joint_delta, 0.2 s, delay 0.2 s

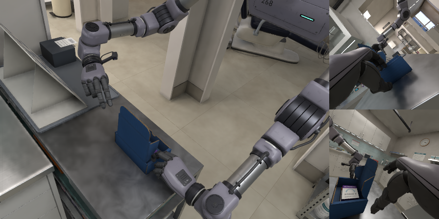R joints 11 34 80 109 -71 -67, 507 -278 155, 14 66 -74, 52 58 63, 96, tips 15 -12 123, 26 105 124, 5 107 125, -11 40 66, -27 38 59. L joints 35 -5 32 81 -86 -116, 487 -38 43, 1 -74 -68, 8 68 -73, 44, tips 15 -17 125, 23 -77 125, 5 -76 125, -11 -40 66, -27 -38 59. Torso joints 658. Base. Camera 858 199 697, -60 -43 -68, -68 72 15

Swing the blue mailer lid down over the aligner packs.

R479474549468531521500t500500500i500500500m500500500r500500500l500500500 L483500521476511511485t500500500i498525494m500515497r500500500l500500499 T499 B500500500
